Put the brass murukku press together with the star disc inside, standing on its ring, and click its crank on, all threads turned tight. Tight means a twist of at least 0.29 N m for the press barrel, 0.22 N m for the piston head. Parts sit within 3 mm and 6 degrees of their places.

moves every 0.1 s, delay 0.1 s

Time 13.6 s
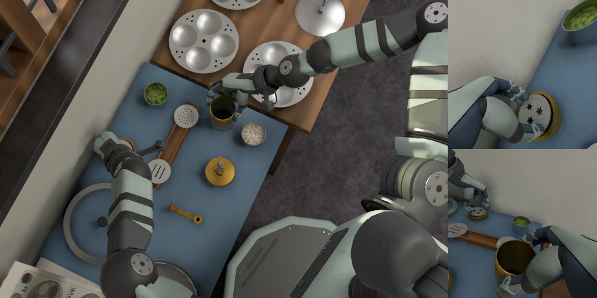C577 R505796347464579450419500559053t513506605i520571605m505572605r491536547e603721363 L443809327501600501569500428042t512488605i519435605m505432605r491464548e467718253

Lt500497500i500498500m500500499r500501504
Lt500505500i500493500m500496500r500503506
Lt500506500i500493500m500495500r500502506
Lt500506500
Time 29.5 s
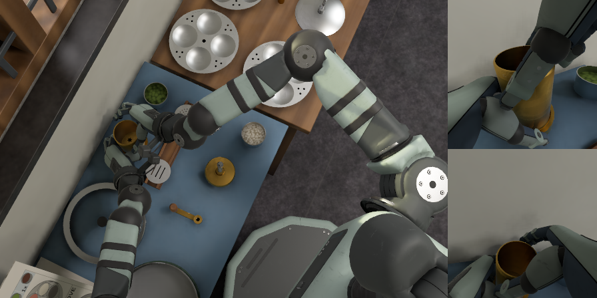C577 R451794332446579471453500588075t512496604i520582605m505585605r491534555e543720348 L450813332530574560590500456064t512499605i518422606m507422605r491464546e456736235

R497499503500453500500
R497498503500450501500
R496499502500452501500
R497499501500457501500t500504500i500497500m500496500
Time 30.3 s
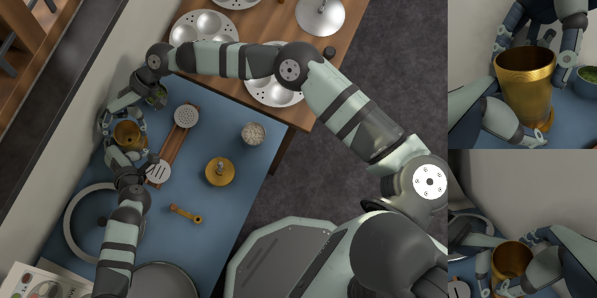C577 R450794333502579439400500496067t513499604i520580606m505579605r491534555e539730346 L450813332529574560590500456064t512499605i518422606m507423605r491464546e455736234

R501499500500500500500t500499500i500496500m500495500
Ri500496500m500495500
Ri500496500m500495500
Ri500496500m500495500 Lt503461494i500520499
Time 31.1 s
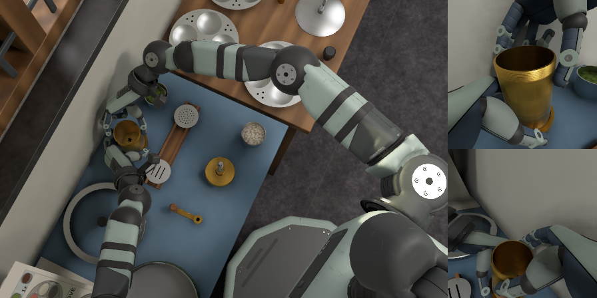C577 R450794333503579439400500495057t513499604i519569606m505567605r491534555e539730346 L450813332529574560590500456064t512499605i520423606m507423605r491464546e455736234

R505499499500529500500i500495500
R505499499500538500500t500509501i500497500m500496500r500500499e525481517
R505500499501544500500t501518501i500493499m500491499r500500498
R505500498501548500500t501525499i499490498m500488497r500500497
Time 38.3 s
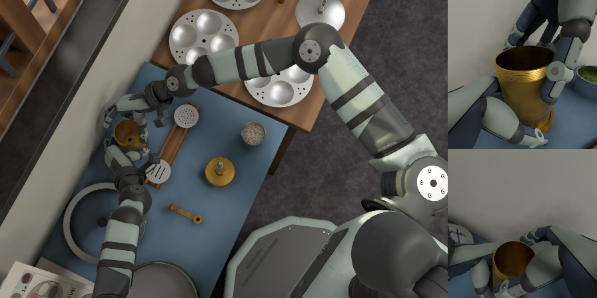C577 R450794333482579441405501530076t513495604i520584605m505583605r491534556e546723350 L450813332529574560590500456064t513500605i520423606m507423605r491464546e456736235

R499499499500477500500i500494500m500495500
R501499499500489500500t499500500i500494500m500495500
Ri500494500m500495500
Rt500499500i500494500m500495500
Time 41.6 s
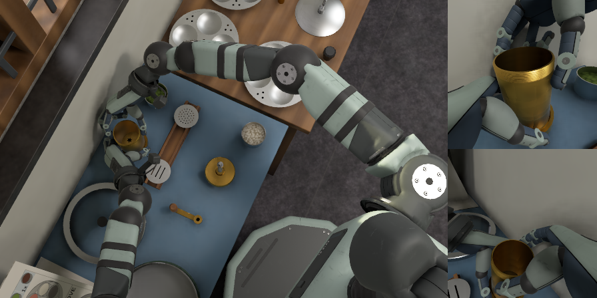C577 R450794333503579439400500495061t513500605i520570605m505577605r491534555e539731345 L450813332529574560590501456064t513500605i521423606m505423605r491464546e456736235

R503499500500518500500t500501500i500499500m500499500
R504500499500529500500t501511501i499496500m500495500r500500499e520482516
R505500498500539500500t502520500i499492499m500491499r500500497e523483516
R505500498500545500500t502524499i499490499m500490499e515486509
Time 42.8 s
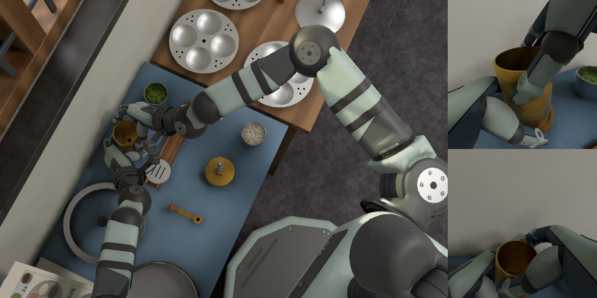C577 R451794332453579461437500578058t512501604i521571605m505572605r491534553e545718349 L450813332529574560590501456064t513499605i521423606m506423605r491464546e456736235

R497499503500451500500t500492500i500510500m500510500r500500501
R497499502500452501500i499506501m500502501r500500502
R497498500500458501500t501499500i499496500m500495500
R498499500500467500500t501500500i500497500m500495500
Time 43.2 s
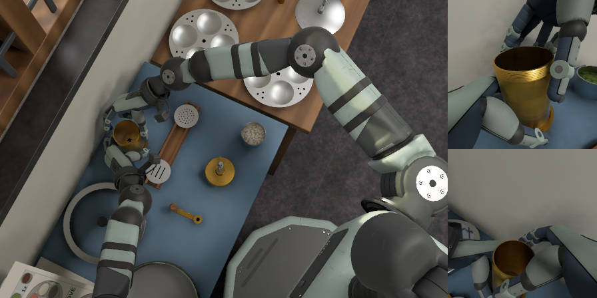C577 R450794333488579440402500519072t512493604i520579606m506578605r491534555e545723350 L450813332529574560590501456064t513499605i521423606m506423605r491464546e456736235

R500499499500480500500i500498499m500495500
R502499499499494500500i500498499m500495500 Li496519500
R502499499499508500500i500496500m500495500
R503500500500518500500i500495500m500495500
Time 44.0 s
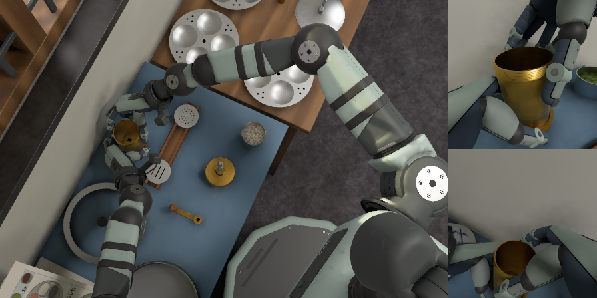C577 R450794333469579447414500551063t513494604i520569605m505570605r491534555e549721352 L450813332529574560590501456063t513499605i520425606m505422605r491464546e456736235

R505500496501548500500t500508502r500500499
R503499496501540501500t500504501i500503501m500502500 Lt503462495i497516499m501522498
R501499497501525501500t500498500i500510501m500510501r500500501
R500499499500501500500t500496499i499513500m500514500r500500501
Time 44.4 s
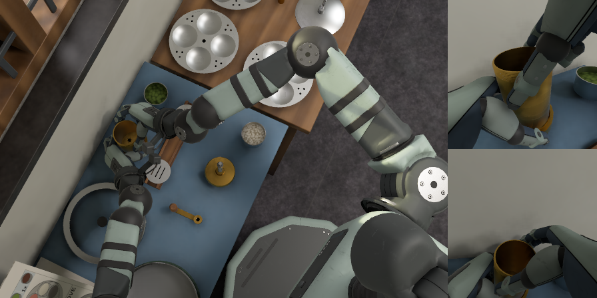C577 R451794333446579471452500588059t512499606i520571606m505571605r491534554e544719348 L450813332529574560590501456063t513499605i520425606m505422605r491464546e456736235

R499500502500479499500i499510499
R498500504500462499500t500498499
R497499504499452500500
R496498502499451501500
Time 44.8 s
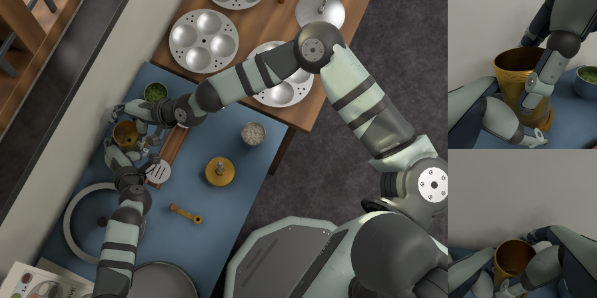C577 R451795333461579454424501565075t512495605i519583605m505583605r491534555e547718350 L450813332529574560590501456063t513499605i520425606m506422605r491464546e456736235

R496499501500453501500m500499500
R497499500500458501500t500504500i500496500m500496500
R498498500500467500500t500505500i500495500m500495500
R500498500500481500500t500505500i500496500m500495500
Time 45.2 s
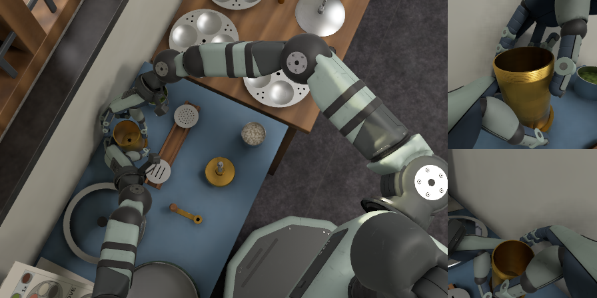C577 R450794333496579439400500506071t512497604i519581605m505581605r491534555e543726348 L450813332529574560590501456063t513500605i520424606m506423606r491464546e456736235

R502499499500494500500t500505500i501496500m500495500
R503500499500507500500t501500500i501496500m500495500
R503499499500518500500t500499500i500496500m500495500
R503500499500529500500i500495500m500495500e521482516
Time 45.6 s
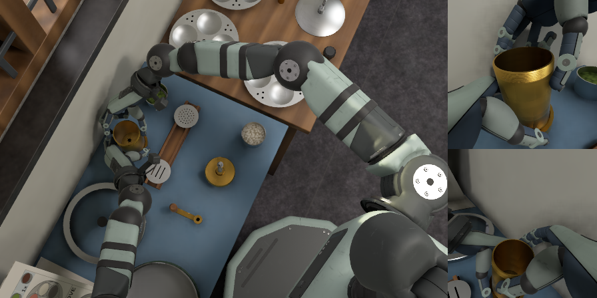C577 R450794333498579439400500503062t513500604i520575605m505575605r491534555e540729346 L450813332529574560590501456063t513500605i520424606m506423606r491464546e456736235

R504500499500539500500i500495500m500495500
R505500497500545500500i500496500m500495500
R505499496501549500500i500495500m500495500
R504500496501548500500t500502500i500507500m500508500
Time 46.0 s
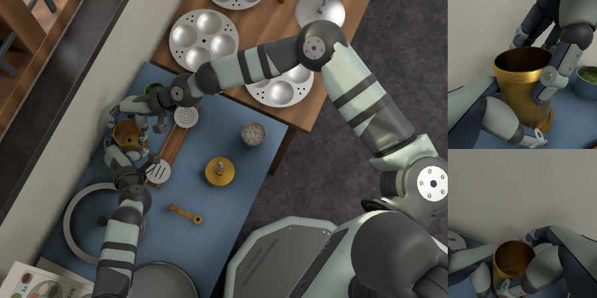C577 R451794333460579454425501567057t512499604i520569605m505569605r491534555e548719351 L450813332529574560590501456064t513500605i520424606m506423606r491464546e456736235

R503499496501539501500t500499500i500512500m500514500
R502499498501524501500t500495500i500515499m500517499
R500500500501501500500i500508499m500508499
R499501502500479499500i500503500m500502500e513504512
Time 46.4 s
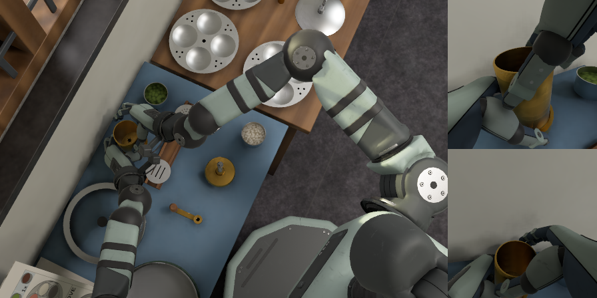C577 R451794332445579472454500589075t512497604i520583605m505585605r491534555e542718347 L450813332529574560590501456063t513499605i520424606m506423606r491464546e456736235

R498500504499462499500m500498500
R497500504500453500500
R496498503500450501500i500499500
R496498501500452501500t500501500m500499500
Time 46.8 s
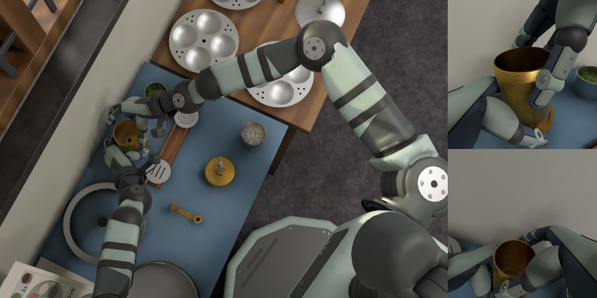C577 R451795333469579447414501551077t512495604i520584605m505584605r491534555e548720351 L450813332529574560590501456063t512500605i520424606m506423606r491464546e456736235

R497498500500458501500t500505500i500496500m500496500
R498499500500467500500t500505500i500495500m500494500
R500499499500480500500t500505500i500495500m500494500
R501499498499491500500t500505500i500496500m500495500
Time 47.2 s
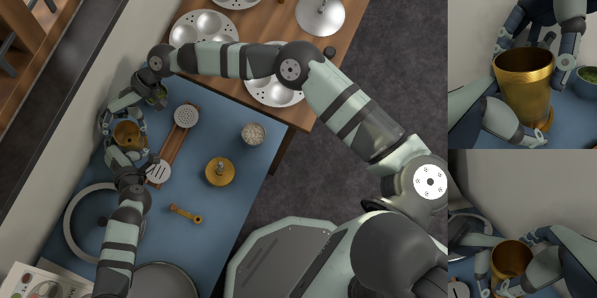C577 R450794333502579439400500497067t513499604i520579605m505579605r491534555e540729346 L450813332529574560590501456064t513500605i520424606m506423606r491464546e456736235

Rt499500500i500495500m500495500
Rt500499500i500495500m500495500
Ri500495500m500495500
Ri500495500m500495500
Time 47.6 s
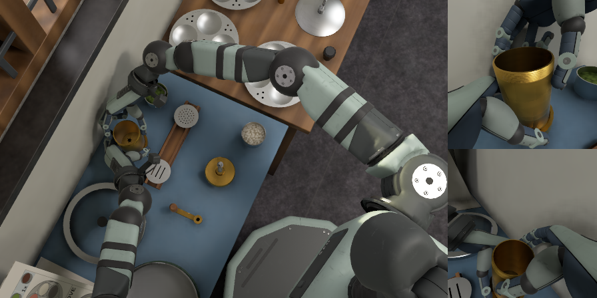C577 R450794333504579438400500493060t512500604i520573605m505573605r491534555e538732344 L450813332529574560590501456063t513500605i520424606m506423606r491464546e456736235

Ri500495500m500495500
Ri500495500m500495500
Ri500499500m500498500
R502500500501504500500t500509501i499497500m500497500r500500499
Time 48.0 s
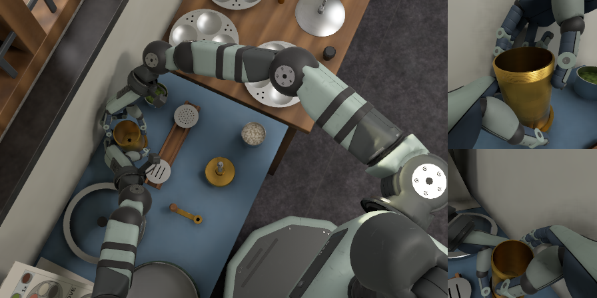C577 R450794333504579438400500493056t512499604i520569605m505568605r491534555e538732344 L450813332529574560590501456064t513500605i520424606m506423606r491464546e456736235

R503500500501515500500t501518500i499493499m500494498r500500498
R504499499500527500500t501524499i499489499m500490498r500500497
R505500498500537500500
R505500497500543501500t502523499i499489499m500489498r500500498e519483512
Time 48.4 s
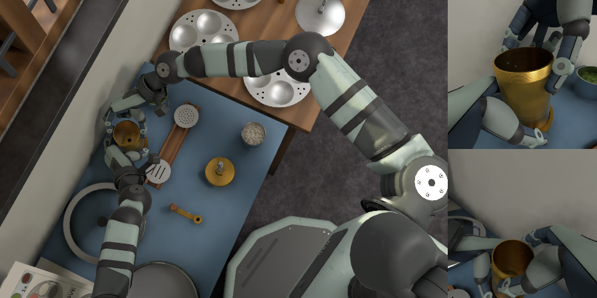C577 R450794333487579440402501522053t512502605i520568605m505567605r491534553e543726349 L450813332529574560590501456063t512499605i520424606m506423606r491464546e455736235

R504500496500548500500r500500498e509488504
R504501495500550500500t502520499i499490499m500491498
R503500495501543500500t501508500i500496499m500496499r500501500
R501500495501532501500t501500500i500501500m500501500r500500501
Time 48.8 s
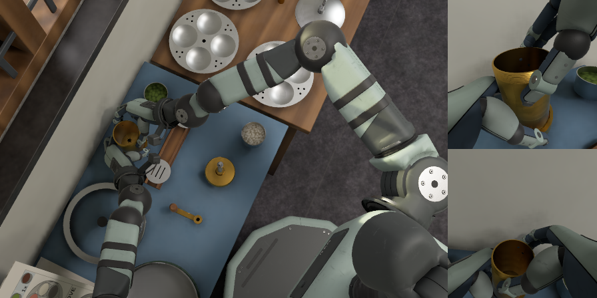C577 R451794333451579462439501580053t511502605i520568606m505567605r491534551e548719351 L450813332529574560590501456063t512499605i520424606m506422606r491464546e455736234

R499500497501510501500t500499500 Lt505461495i496518499m500521497
R498500499500487500500i500501500m500501500
R498500502499468499500t500499500
R497499503499455499500t500498500i500502500m500501500
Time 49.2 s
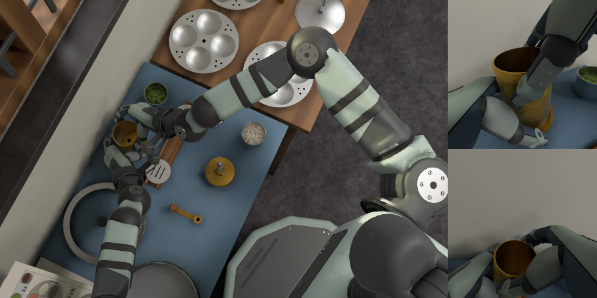C577 R451795333450579464442500581057t511500604i520570605m505570605r491534552e544718348 L450813332529574560590500456064t513500605i519423606m506423606r491464546e456736235

R497498503500451500500t500494500i500507500m500507500r500500501
R497499502500452501500t501492499i500513500m500514500r500500502
R497499501500456501500t501505500i500496500m500496500r500500503
R497499500500464500500t501506501i500496500m500495500
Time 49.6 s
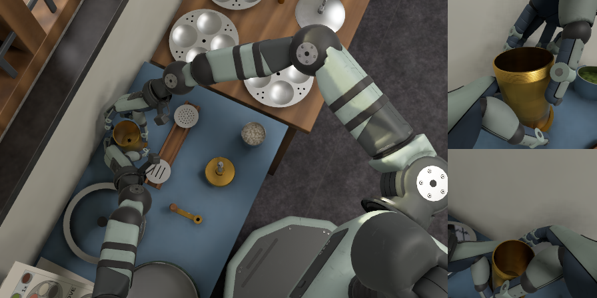C577 R450794333485579441403500525073t512494604i520579606m505579605r492534553e546722350 L450813332529574560590501456064t513500605i519423606m506423606r491464546e456736235

R499499499500474500500t501506501i500497500m500496500
Rt500505500i500499500m500498500r500500501
R502499499499503500500t500503500i500497500m500495500
R503499499499515500500t500498500
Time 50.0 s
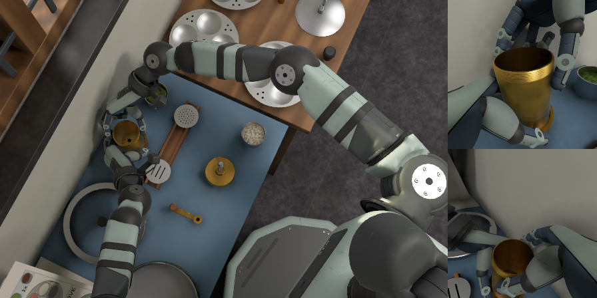C577 R450794333503579439400500495058t513501605i520573606m505572606r491534555e538731345 L450813332529574560590501456064t514500605i519423606m506423605r491464546e456736235

R504499500500525500500i500497500m500495500
R504500499501535500500i500496500m500501500e522479515
R505500498501542500500t500499500i500496500e519484512
R506500497500547500500t500499500i500496500 Lt502461494i498519499m500520497
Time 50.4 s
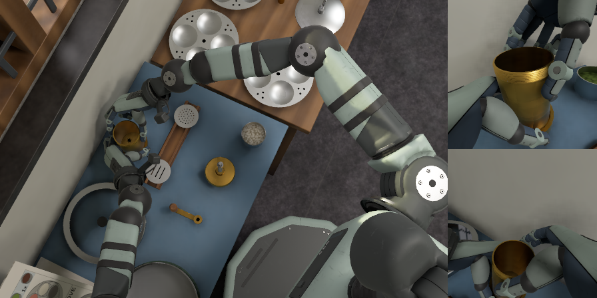C577 R450794333477579443407500537058t512498605i520569606m505569606r491534556e546723350 L450813332529574560590501456064t513500605i519423606m506423605r491464546e456736235

R505500497500550500500t500503500i500498499m500496499
R504500496501544500500t500502501i499501500m500499500
R502499496501532501500t500499500i499509500m500507500
R501499498501510500500t500496500i500514500m500513500
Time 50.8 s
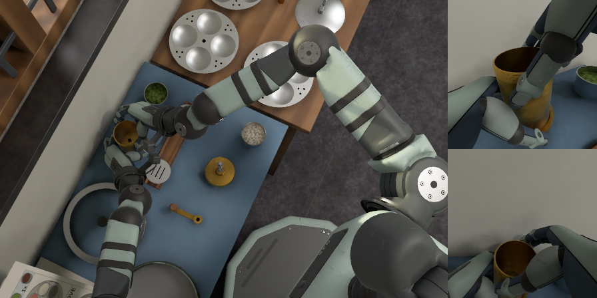C577 R451794333447579468449500586058t512499605i520570606m505570606r491534556e545718349 L450813332529574560590501456064t513500605i520423606m507423605r491464546e456736235

R499500501500487500500i500512499m500512499
R498500504500468499500
R497500504500455500500m500503500
R496498503500450501500i500501500
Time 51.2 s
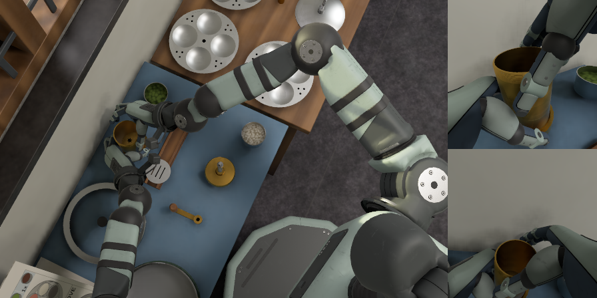C577 R451795333457579457429501571075t512495605i520583605m505583605r491534556e546718349 L450813332529574560590500456064t513500605i520423606m507423605r491464546e456736235

R496498502500452501500t501500499
R497498501500456500500t500499500i500495501m500497500
R498499500500463500500i500494501m500495500
R499499500500475500500i500495500m500495500
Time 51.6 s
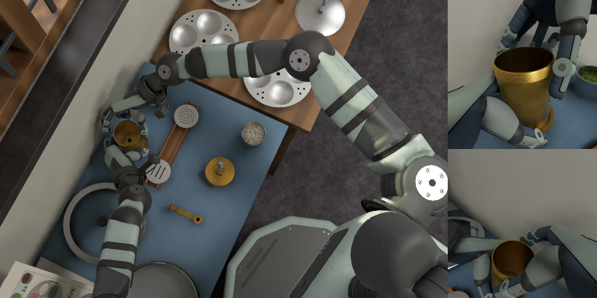C577 R450794333497579439400500505074t512494604i520579606m505581605r491534556e541728347 L450813332529574560590500456064t513500605i520423606m507423605r491464546e456736235

R501499499i500497500m500495500
R502499499499502500500i500497500m500495500
R503499499500514501500i500496500m500495500
R503500499500525501500m500495500
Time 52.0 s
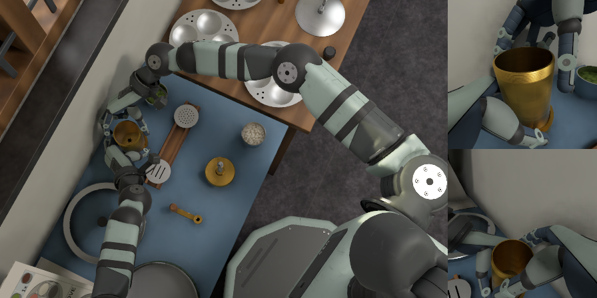C577 R450794333500579439400500500069t512493604i520576606m505575605r491534556e539730345 L450813332529574560590500456064t513500605i520423606m507423605r491464546e456736235

R504500499500535500500i500497500m500495500e521480515
R505500498500543500500i500496500m500495500e518482511
R505500497501547500500i500496500m500495500e507488503
R505500497501549500500t500504500i500508499m500506500
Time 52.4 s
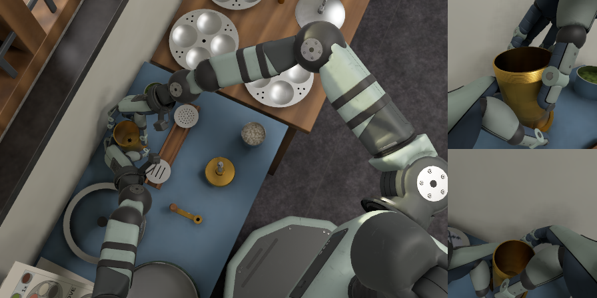C577 R451795333467579448415500553064t512494604i520571606m505569605r491534556e548721351 L450813332529574560590500456064t513500605i520423606m507423605r491464546e456736235

R503499496501543500500t500502500i500513500m500516500
R502498496501533501500m500516500
R500499499500510500500t500499500m500508500
R499500501500487500500
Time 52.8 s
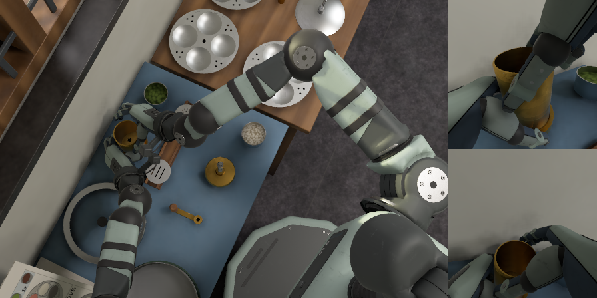C577 R451794332445579472455500589075t512496605i520583606m505584606r491534556e543718347 L450813332529574560590500456064t513500605i520423606m507423605r491464546e456736235

R498501504500468499500
R498500504500455499500
R497498503500451501500
R496498502499451501500
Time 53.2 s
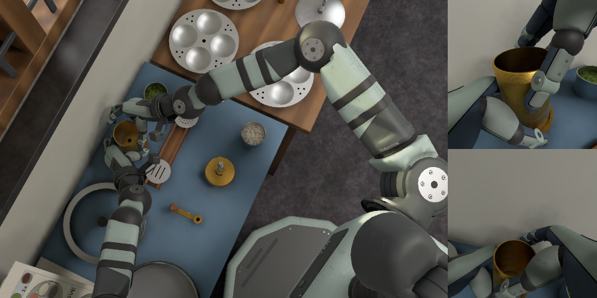C577 R451795333466579449418501557076t512495605i520583606m505584606r491534556e547719351 L450813332529574560590500456064t512500605i520423606m507423605r491464546e456736235

R497499500500455501500t500502500i500498500m500498500
R498499500500463501500t500504500i500496500m500496500
R499499499500475500500t500504500i500496500
R501499499t500504500i500496500m500496500
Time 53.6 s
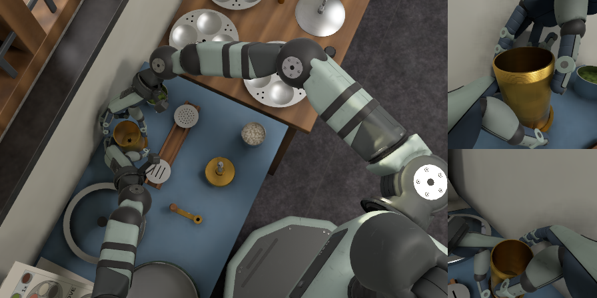C577 R450795333502579439400500497069t513499605i520579606m505581606r491534556e539731345 L450813332529574560590500456064t512500605i520423606m507423605r491464546e456736235

R502499499500502500500t500504500i500496500m500496500
R503499500500514500500t500499500m500496500 Lt504460494m499520497
R503499499500525500500t500498500i500497500m500496500
R504500498500536500500i500496500m500496500e522480516
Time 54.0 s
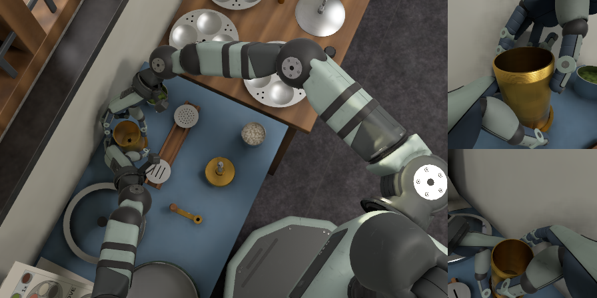C577 R450794333495579439400500509064t512499605i520576606m505577606r491534556e541728347 L450813332529574560590500456064t513500605i520423606m506423605r491464546e456736235

R505500498500543500500m500495500e519483512
R505500498501547500500i500496500m500495500
R504500497501550500500t500502500i500506500m500505500
R503499496501543501500t500498500i500510500m500510500
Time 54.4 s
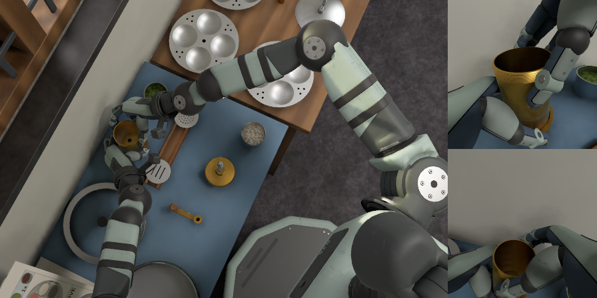C577 R451795333459579454426501568061t512498605i520572606m505571606r491534556e548720351 L450813332529574560590501456064t513500605i520423606m506423605r491464546e455736234

R502498496501532501500t500496500i500511500m500511500
R500500499501510500500
R499501501500487500500
R499500503500468499500
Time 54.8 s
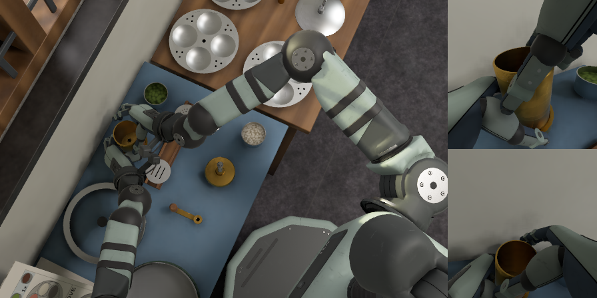C577 R451795332447579470451500587076t512495605i520584606m505583606r491534556e542718346 L450813332529574560590500456064t513500605i520423606m506423605r491464546e456736235

R498499504500455500500
R496498503500451501500
R496498502500451501500
R497498501500455500500t500502500i500499500m500499500
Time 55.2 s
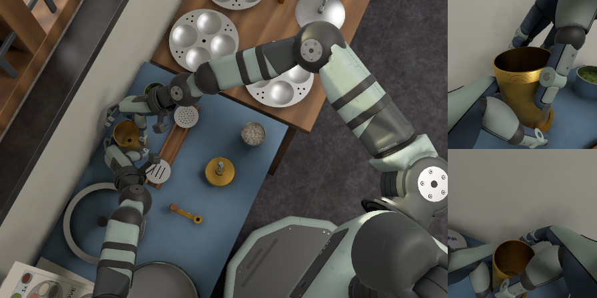C577 R450795333475579444409500542077t512494605i520584606m505583606r491534556e547720351 L450813332529574560590501456064t513500605i519423606m506423605r491464546e456736235

R498499500500463500500t500504500i500497500m500496500
R499499499500475500500t500504500i500497500
R501499499499487500500t500504500i500497500m500496500
Rt500504500i500497500m500496500
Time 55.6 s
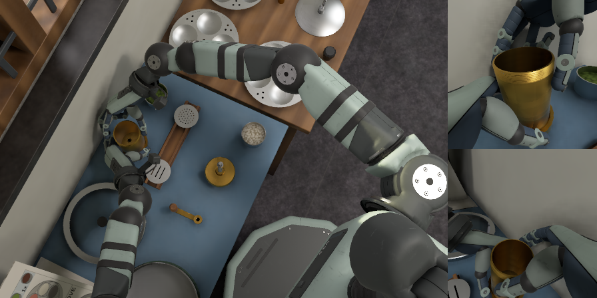C577 R450794333503579439400500495069t512499605i520581606m505580606r491534556e539730345 L450813332529574560590501456064t513500605i519423606m506423605r491464546e456736235

Rt500504500m500496500
Rt500499500i500498500m500496500
Ri500498500m500495500
Ri500498500m500495500
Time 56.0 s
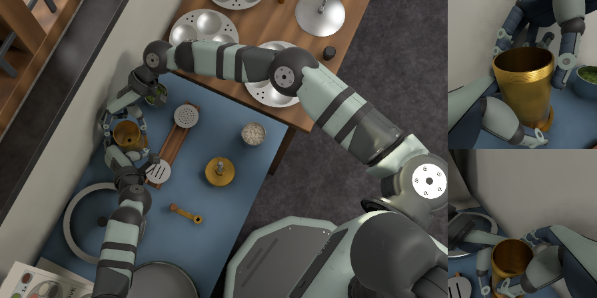C577 R450794333504579438400500493064t512500605i519577606m505575606r491534556e538732344 L450813332529574560590501456064t513500605i519423606m506423605r491464546e456736235

Ri500498500m500495500
Rt500499500i500498500m500495500
Ri500498500m500494500
Ri500498500m500494500
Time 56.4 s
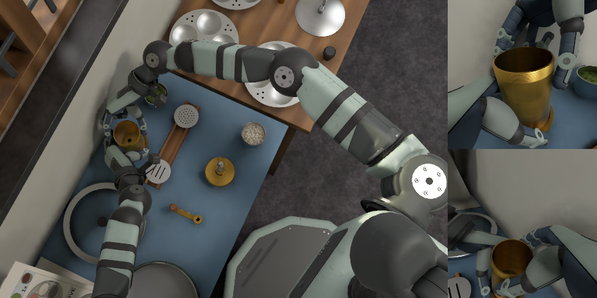C577 R450794333504579438400500493060t512498605i519575606m505569606r491534556e538732344 L450813332529574560590501456064t513500605i519423606m506423605r491464546e456736235

Rt500499500i500498500m500500499
Ri500498500
Ri501498500
Ri501497500
R501499499501501500500
R502499499501510500500i500497500
R503499499500522500500t500499500i500497499
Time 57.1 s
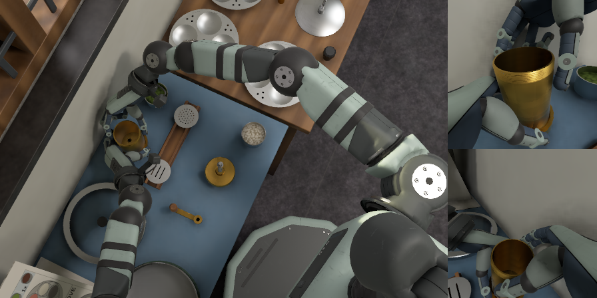C577 R450795333503579439400500496059t512497605i520570606m505569605r491534556e539729346 L450813332529574560590501456064t513500605i519423606m506423605r491464546e456736235

R505500499500533501500i500496499e524479519 Lt502460494
R505500499500541501500i500495500e522481515
R505499498501546500500t501505501i499498500m500498500e512483506
R505500496501549499500t501513501i499495499m500494499r500500498
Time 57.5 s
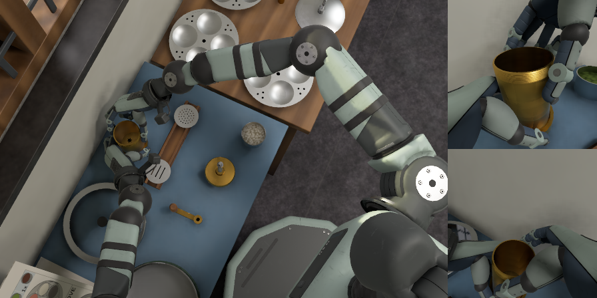C577 R450795333476579443408500539059t512497605i521568605m505569605r491534556e547722351 L450813332529574560590501456064t513500605i519423606m506423605r491464546e456736235

R505500496501547500500i499496499m500496499
R503499496501538501500t501505501i500503501m500503501r500500499
R501499497501520501500t501497500i500512501m500512501r500500501
R499499499500496500500t501494499i500515500m500514500
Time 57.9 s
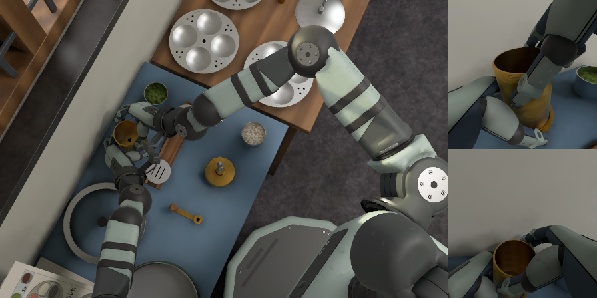C577 R451795333447579470451500587056t512501605i520569605m505569605r491534554e543718347 L450813332529574560590500456064t512500605i519423606m506423605r491464546e456736235

R498501502499475499500t501494499m500511499
R498500504499459499500
R497499504500451501500t500499500
R496498502500451501500
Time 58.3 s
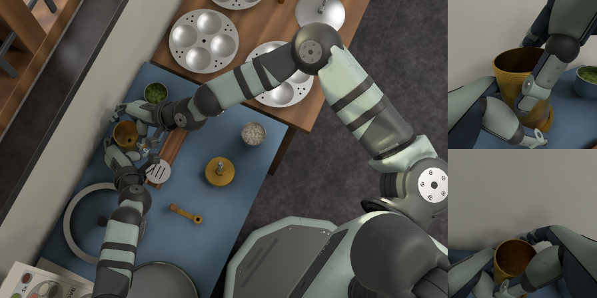C577 R451795333458579455428501570076t513495604i520583605m505583605r491534555e547718350 L450813332529574560590500456064t512500605i519423606m506423605r491464546e456736235

R496499501500453501500t500502500i500499500m500498500
R497498500500460501500t500505500i500495500m500495500
R499499500500469500500m500495500
R500499499500484500500t500505500i500496500m500495500
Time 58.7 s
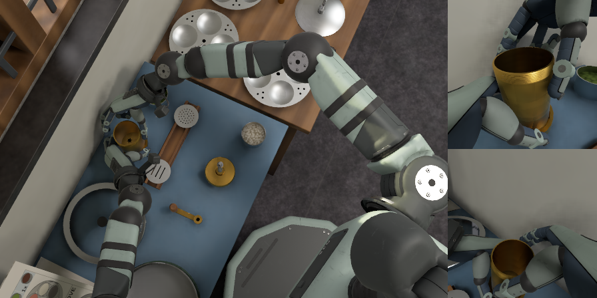C577 R450795333494579439400500509072t513497605i520582606m505581605r491534555e542727348 L450813332529574560590500456064t512500605i519423606m506423605r491464546e456736235

R502499498500497500500t500505500i500496500m500495500
R503498499500510500500t499500500i500496500m500495500
R503499500500520500500t500499500i500496500m500495500
R503500499500531501500i500496500m500495500e521479515
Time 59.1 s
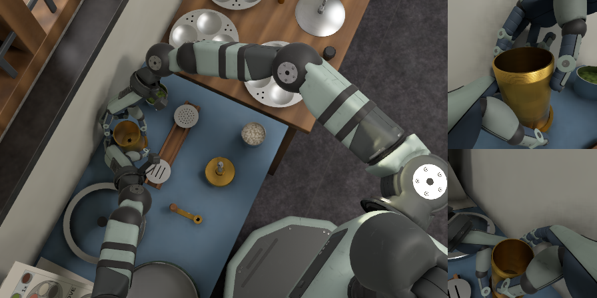C577 R450795333499579439400500501062t512501604i520576605m505575605r491534555e540729346 L450813332529574560590500456064t512500605i519423606m506423605r491464546e456736235

R504500498500540500500i500495500m500495500
R505499497500546500500i500496500m500495500
R505500497501550500500i500495500m500495500e498489496
R504500497501547500500t500502500i500508500m500510500e485495487
